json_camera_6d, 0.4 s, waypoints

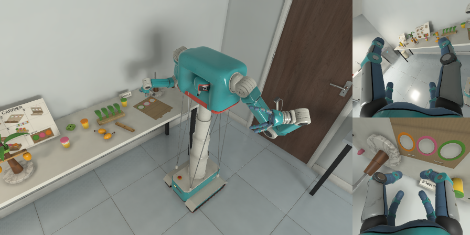R -271 -231 1868, -18 18 97, -98 3 -19, 52, tips 0 -33 123, 32 0 123, 0 32 123, -32 0 123. L 372 6 1013, -99 4 13, 6 -78 62, 126, tips 0 73 123, 73 0 123, 0 -73 123, -73 0 123. Base. Camera 1163, 2 -77 -64
{"right": {"position": [-0.271, -0.231, 1.868], "rotation": [0.065, 0.983, -0.171, -0.981, 0.031, -0.193], "gripper": 0.052, "thumb": [0.000, -0.033, 0.123], "index": [0.032, 0.000, 0.123], "middle": [0.000, 0.032, 0.123], "ring": [-0.032, 0.000, 0.123]}, "left": {"position": [0.372, 0.006, 1.013], "rotation": [-0.129, -0.621, -0.773, 0.055, -0.783, 0.620], "gripper": 0.126, "thumb": [0.000, 0.073, 0.123], "index": [0.073, 0.000, 0.123], "middle": [0.000, -0.073, 0.123], "ring": [-0.073, 0.000, 0.123]}, "base": [0.000, 0.000, 0.000]}

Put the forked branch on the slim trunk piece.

{"right": {"position": [-0.317, -0.154, 1.795], "rotation": [-0.461, 0.792, -0.400, -0.819, -0.554, -0.151], "gripper": 0.052, "thumb": [0.000, -0.033, 0.123], "index": [0.033, 0.000, 0.123], "middle": [0.000, 0.033, 0.123], "ring": [-0.033, 0.000, 0.123]}, "left": {"position": [0.372, 0.007, 1.013], "rotation": [-0.129, -0.621, -0.774, 0.055, -0.783, 0.619], "gripper": 0.126, "thumb": [0.000, 0.073, 0.123], "index": [0.073, 0.000, 0.123], "middle": [0.000, -0.073, 0.123], "ring": [-0.073, 0.000, 0.123]}, "base": [0.000, 0.000, 0.000]}
